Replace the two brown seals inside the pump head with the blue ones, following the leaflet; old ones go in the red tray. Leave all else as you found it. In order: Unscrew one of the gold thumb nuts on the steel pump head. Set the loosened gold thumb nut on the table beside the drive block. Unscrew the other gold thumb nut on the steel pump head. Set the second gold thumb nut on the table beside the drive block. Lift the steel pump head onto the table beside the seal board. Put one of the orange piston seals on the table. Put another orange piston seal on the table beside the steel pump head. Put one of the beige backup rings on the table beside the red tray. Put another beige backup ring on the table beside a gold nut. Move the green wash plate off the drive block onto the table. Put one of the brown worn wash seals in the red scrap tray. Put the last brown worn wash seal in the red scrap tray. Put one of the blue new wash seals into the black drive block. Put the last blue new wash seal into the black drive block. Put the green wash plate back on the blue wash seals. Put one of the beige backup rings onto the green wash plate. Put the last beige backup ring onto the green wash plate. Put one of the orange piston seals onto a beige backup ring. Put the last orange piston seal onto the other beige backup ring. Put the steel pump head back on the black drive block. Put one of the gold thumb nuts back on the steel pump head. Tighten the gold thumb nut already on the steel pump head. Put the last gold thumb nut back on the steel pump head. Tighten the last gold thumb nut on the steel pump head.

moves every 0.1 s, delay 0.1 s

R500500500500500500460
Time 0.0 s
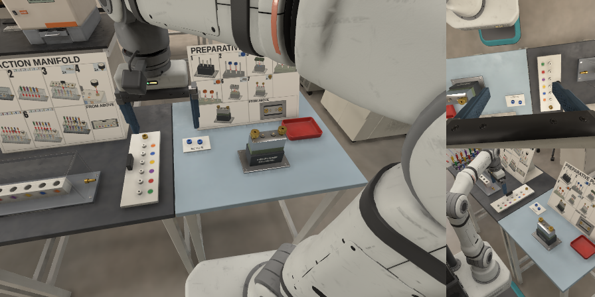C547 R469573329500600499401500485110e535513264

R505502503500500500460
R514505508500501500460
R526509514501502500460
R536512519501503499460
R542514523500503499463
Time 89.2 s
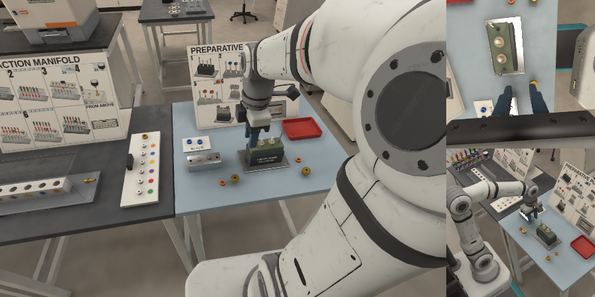C547 R521605357500600500518500402029e531513270

R539494527
R535506524
R524523516
R513536508
R504538502
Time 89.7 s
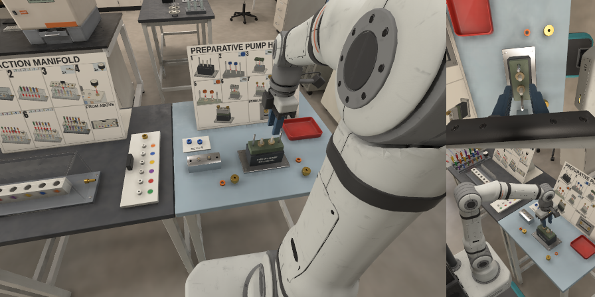C547 R536611367500600500518500402029e532514282

R501532501
R500522500
R500514500
R500506500
hold
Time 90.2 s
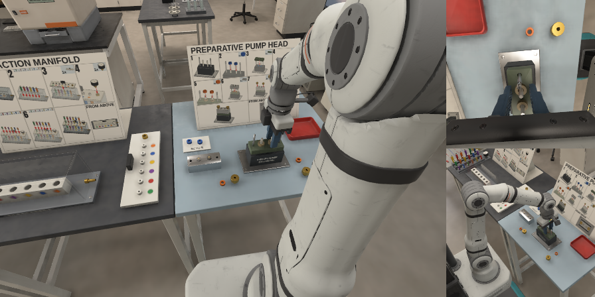C547 R536622367500600500518500402029e532515287

hold
R500499500500500500486
hold
R500500500
hold
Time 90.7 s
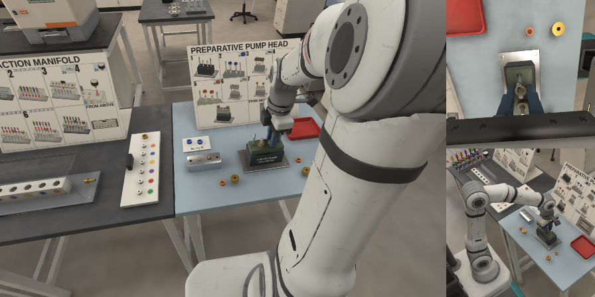C547 R536622367500600500518500402019e532515287

hold
R500500500500500500496
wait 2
R500490500
R500479500
R500467500
R500462500
R504467501
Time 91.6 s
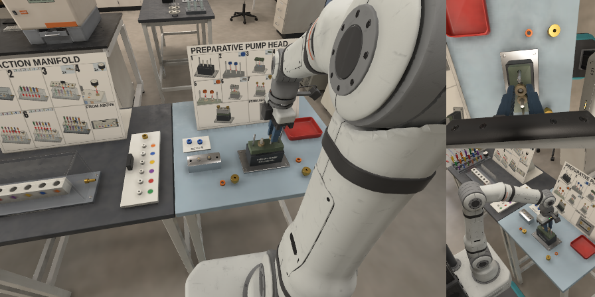C547 R536612367500600500518500402019e532514281

R510477504
R522494510
R533508514
R538522516
R537530517
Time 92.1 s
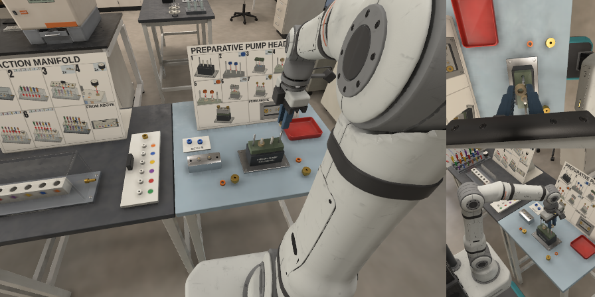C547 R546607371500600500518500402019e535515287

R532538514
R527543511
R517547506
R507549503
R502543501
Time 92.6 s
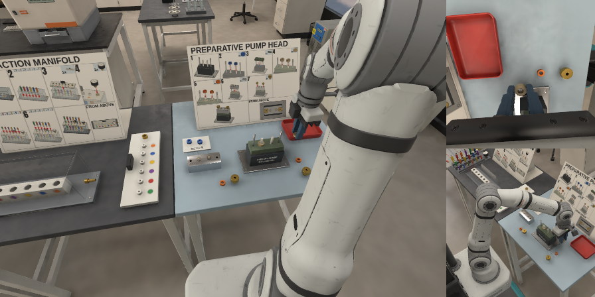C547 R560629377500600500518500402019e541520302

R500534500
R500521500
R500512500
R500505500
hold
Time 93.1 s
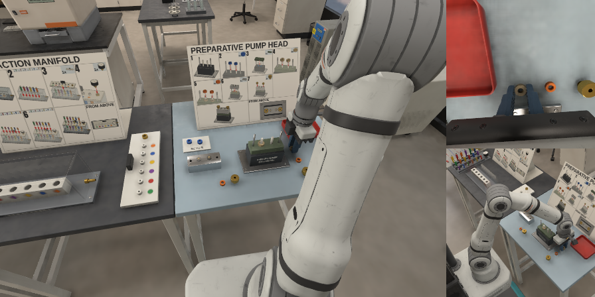C547 R560642377500600500518500402020e542523308

hold
R500501500500500500510
hold
hold
R500501500
hold
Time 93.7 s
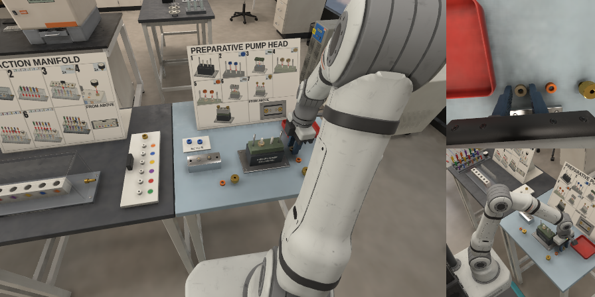C547 R560642377500600500518500402029e542523308

hold
R500493500
R500483499
R498469499
R495457498
R489449496
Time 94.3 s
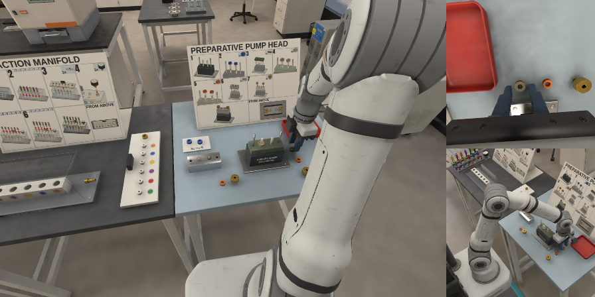C547 R559633377500600500518500402029e540520301

R483448494
R475452491
R468458489
R461465486
R456474484
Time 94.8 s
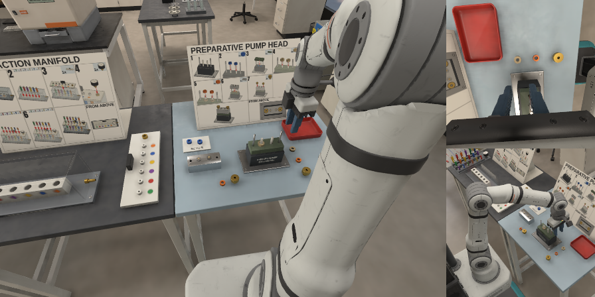C547 R547609373501600501518501402029e534515285

R455487483
R458500485
R470515489
R485529495
R496536499
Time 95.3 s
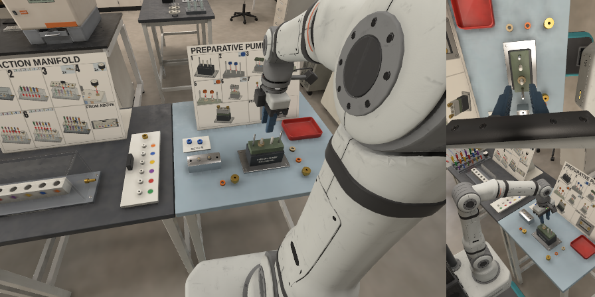C547 R528607365501600500518500402029e531514280

R500536500
R500528500
R500518500
R500510500
hold
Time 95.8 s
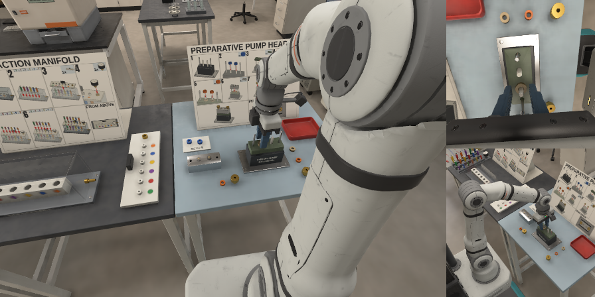C547 R528622365500600500518500402029e531515285

hold
hold
R500499500500500500486
hold
hold
R500500500
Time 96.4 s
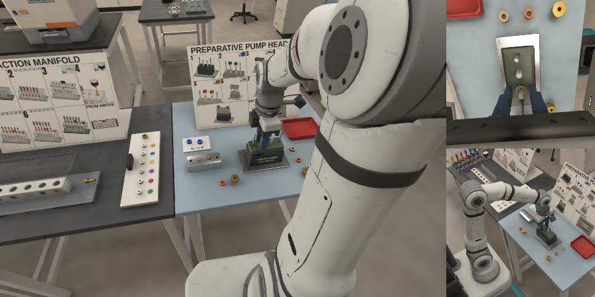C547 R528622365500600500518500402020e531515286

hold
hold
R500500500500500500496
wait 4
R500490500
R500478500
R500467500
R499463500
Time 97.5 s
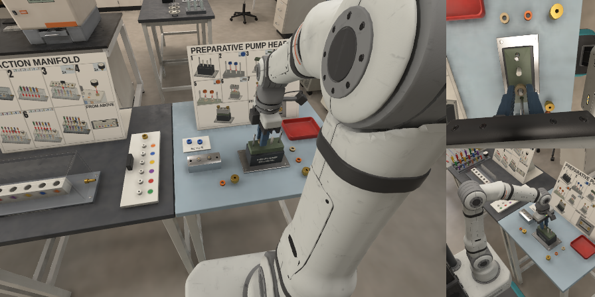C547 R528616365500600500518500402019e531514282

R496469498
R492480494
R481496487
R470509481
R463519476
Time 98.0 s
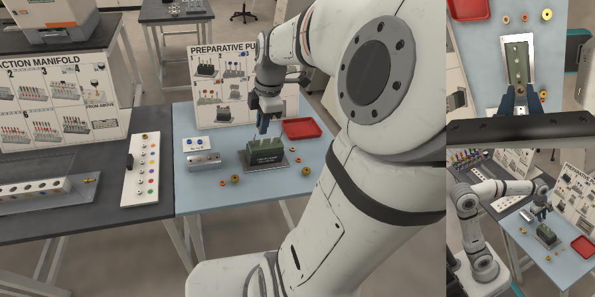C547 R522606362500600500518500402019e530514274

R461524475
R462527474
R462529475
R463531476
R465533477
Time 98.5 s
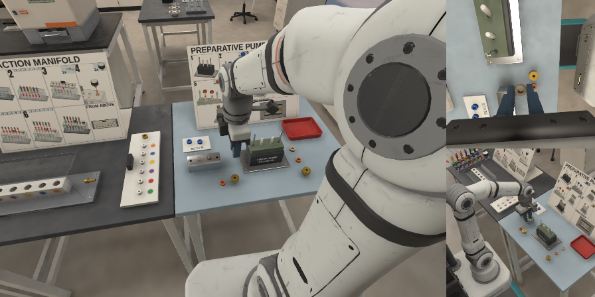C547 R503619349501600500518500402019e529513273

R468536478
R472538481
R480535487
R490529494
R497520498
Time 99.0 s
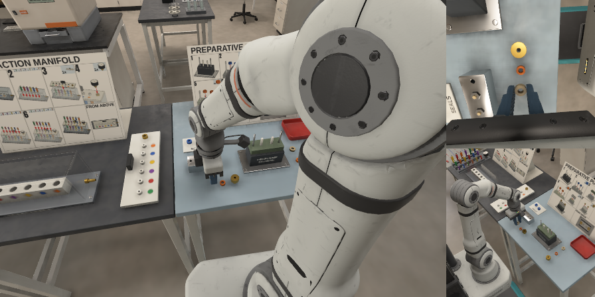C547 R489637339501600500518500402019e523515282

R499513500
hold
R500502500500500500505
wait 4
R500500500
hold
hold
hold
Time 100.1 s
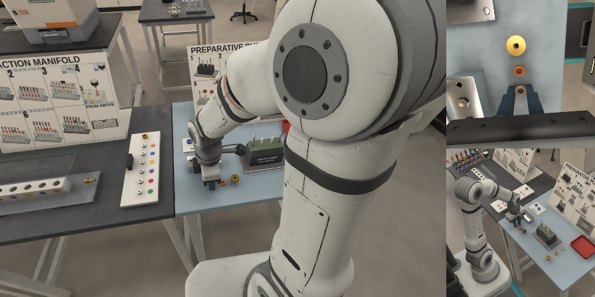C547 R489642339501600500518500402019e521515284

R500500500500500500510
hold
hold
hold
R500496500
R500487500
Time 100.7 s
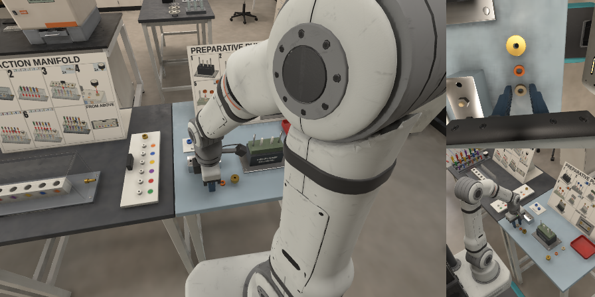C547 R489642339501600500518500402029e522515284

R503475501500500500526
R509462505
R517455511
R525455516
R532460520
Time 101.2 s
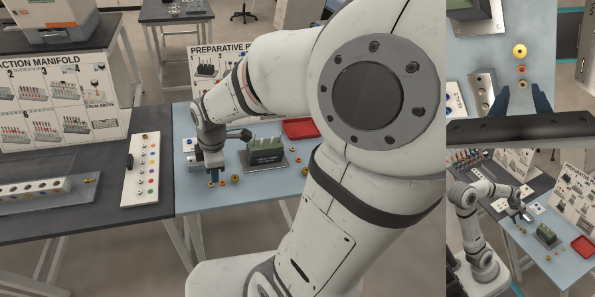C547 R493625342500600500518500402047e529513273

R537464522
R539468524
R541471525
R543476527
R545481528
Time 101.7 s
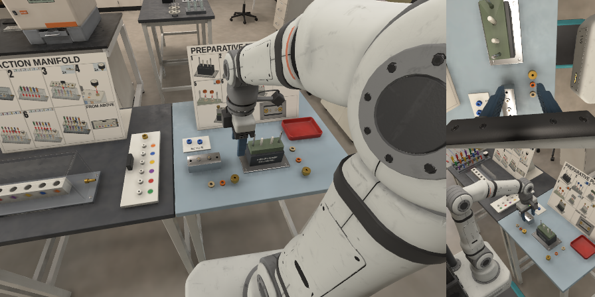C547 R513607354500600500518500402055e531513270

R544491527
R539505524
R529521518
R515538510
R505546503
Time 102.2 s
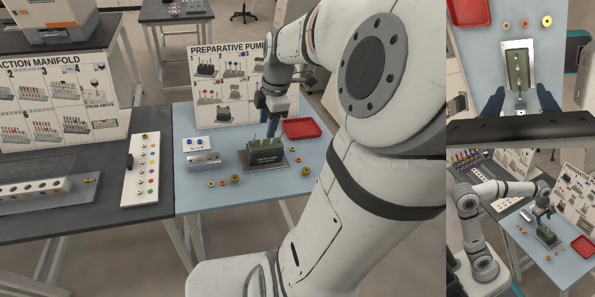C547 R531609366500600500518500402055e531514281

R501542500
R500531500
R500519500
R500510500
R500505500
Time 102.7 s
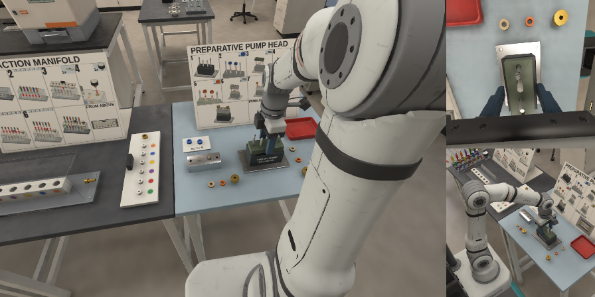C547 R532626366500600500518500402055e532516288

hold
hold
R500499499500500500482
hold
hold
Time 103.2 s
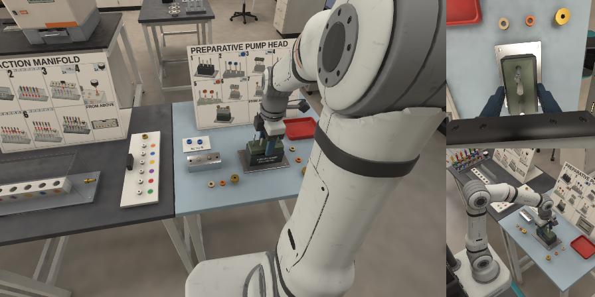C547 R532626366500600500518500402048e531516289

hold
hold
hold
R500500500500500500493
R500500500500500500504
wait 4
R500489500
R500478500
R500469500
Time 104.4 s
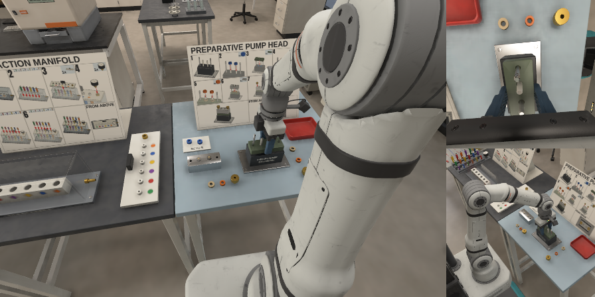C547 R532624366500600500518500402044e531515286

R500466501
R500463500
R502462500
R511466501
R523473502
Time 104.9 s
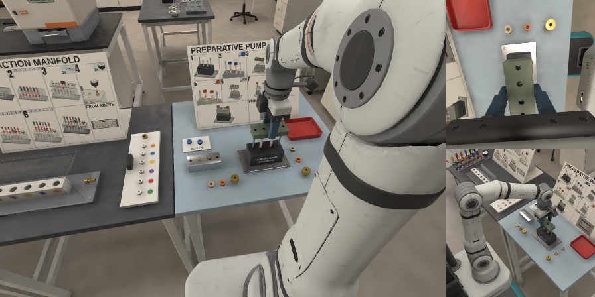C547 R532605366500600500518500402044e532514278

R538489503
R548504503
R553516504
R552523504
R549528504
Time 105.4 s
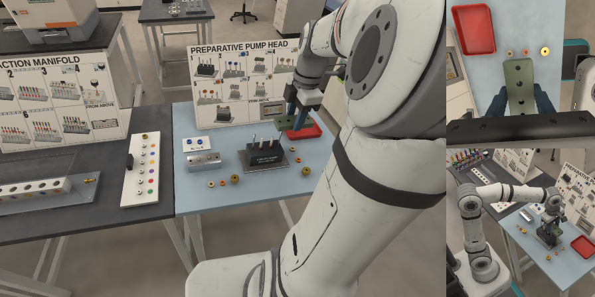C547 R554605368500600500518500402044e536515284

R547532503
R544536503
R541539503
R536544503
R529546502
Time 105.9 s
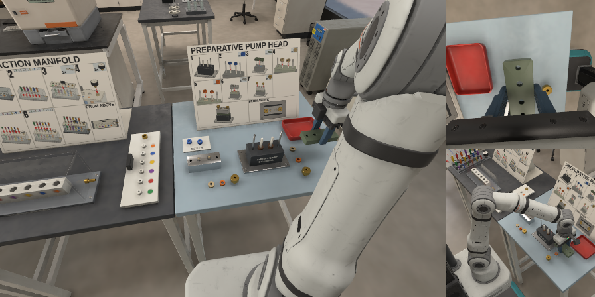C547 R577623370500600500518500402044e545519297

R517543501
R507536501
R501525500
R500515500
R499506500
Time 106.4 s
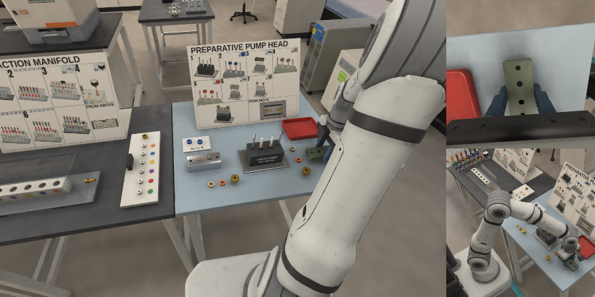C547 R584641370500600500518500402044e551523306

hold
hold
hold
R500500500
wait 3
R500500500500500500512
hold
hold
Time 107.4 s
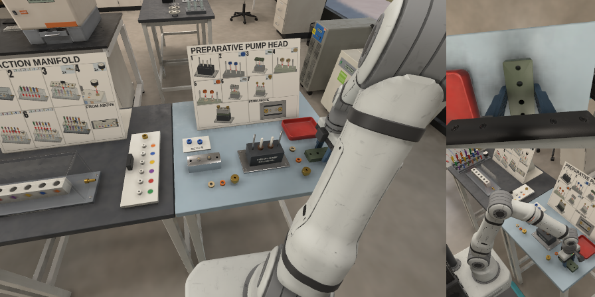C547 R583641370500600500518500402044e551523306

hold
hold
hold
R500496500
R500487499
R497475499500500500472
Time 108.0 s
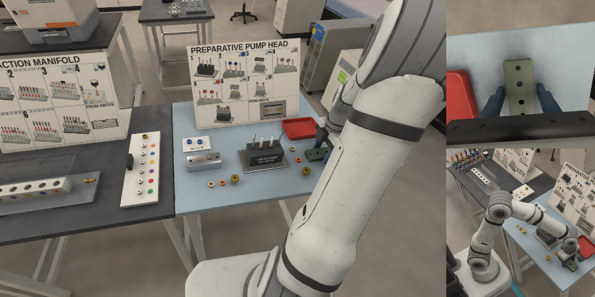C547 R583640370500600500518500402056e551523305

R490463499
R480457499
R469458498
R461463497
R456468497
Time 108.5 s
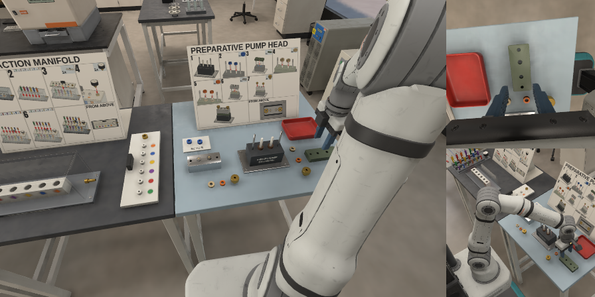C547 R574621370501600500518500402033e541517293

R453472497
R451476497
R450479497
R450484497
R454490497
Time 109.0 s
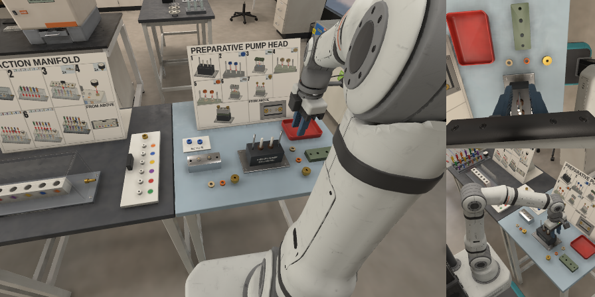C547 R549608368501600500518500402028e533514282

R465499498
R478505499
R490505500
hold
hold
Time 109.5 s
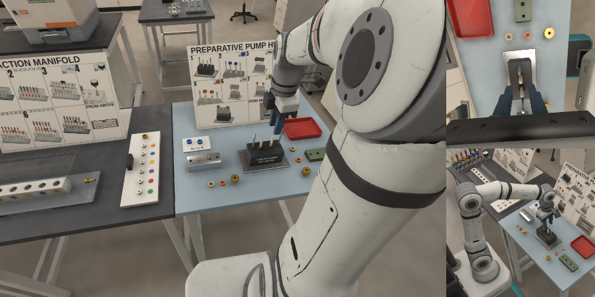C547 R536608367501600500518500402028e532514280

R501508500
R501518500
R500529500
R500534500
R500531500
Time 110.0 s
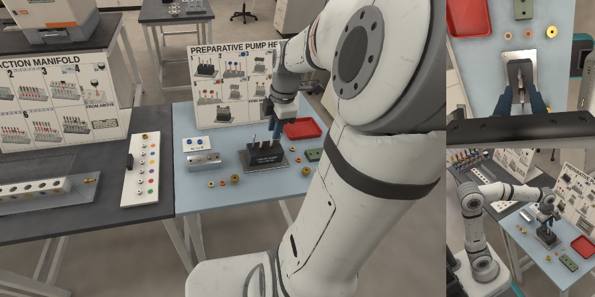C547 R536616367500600500518500402028e532515285

R500524500
R500516500
R500510500
R500505500
R500501500
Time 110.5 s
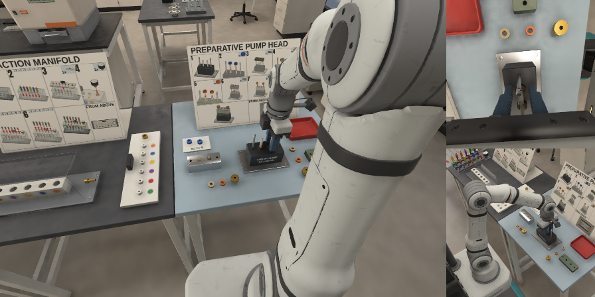C547 R536626367500600500518500402028e532516289

hold
R500499500500500500486
R500500500
hold
hold
hold
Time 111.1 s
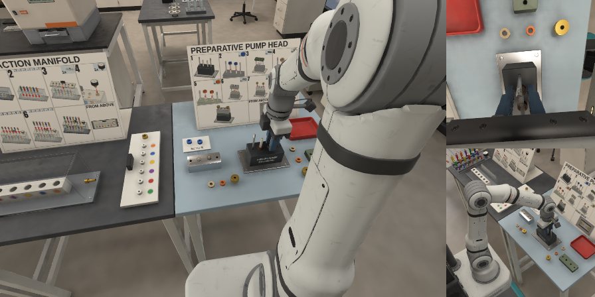C547 R536626367500600500518500402018e532516290

hold
R500500500500500500495
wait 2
R500490500
R500478500
R500466500
R500461500
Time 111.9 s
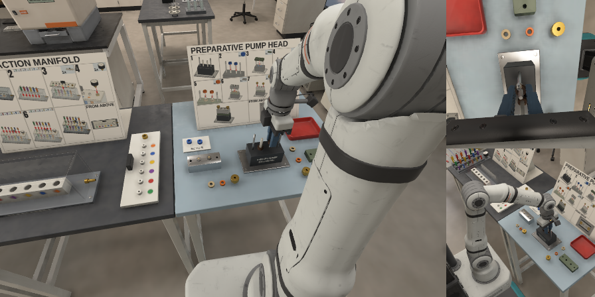C547 R536618367500600500518500402017e532515285

R500462500
R502467501
R509479508
R518490516
R528501526
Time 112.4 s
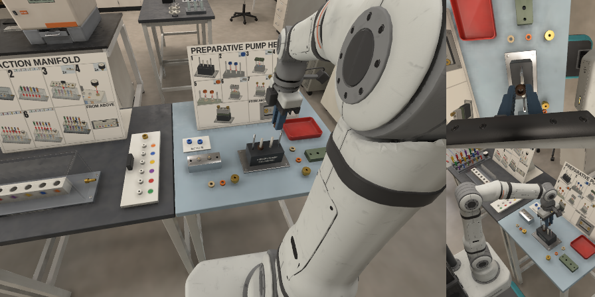C547 R540604370500600500518500402017e533514283

R535508531
R538514533
R538517533
R537519532
R537521532
